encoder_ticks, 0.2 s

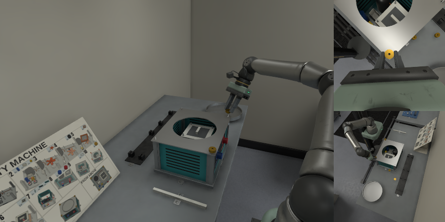R joints 105 61 76 76 -30 84 -87, 338 -478 214, 29 37 -88, 78 -63 -1, 25. Torso joints 510. Base. Camera 186 468 671, 41 -80 -44, -90 -44 -5
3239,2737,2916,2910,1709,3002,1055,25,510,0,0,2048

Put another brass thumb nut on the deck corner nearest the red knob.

3239,2738,2915,2912,1708,2999,1055,15,510,0,0,2048
